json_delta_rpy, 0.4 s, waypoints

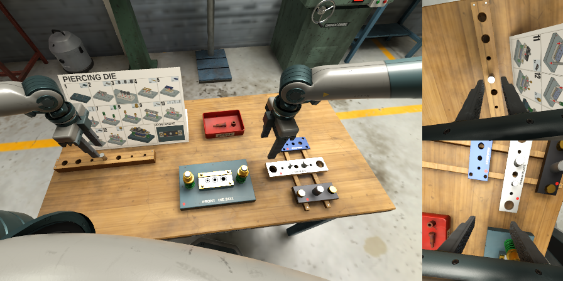R 512 -106 132, -1 0 -100, -95 -31 0, 76. L 392 488 103, 0 0 -100, 95 31 0, 38. Base. Head 12 56. Camera 125 17 689, 55 11 -83, 20 -98 0

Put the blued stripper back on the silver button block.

{"right": {"position": {"x": 100.9, "y": -125.6, "z": -63.9}, "rotation": {"roll": -0.2, "pitch": -0.3, "yaw": -0.1}}, "left": {"position": {"x": 0.3, "y": -0.3, "z": 0.2}, "rotation": {"roll": 0.1, "pitch": 0.0, "yaw": 0.0}}, "base": {"forward": -0.1, "left": 0.0, "turn_left": 0.0}}
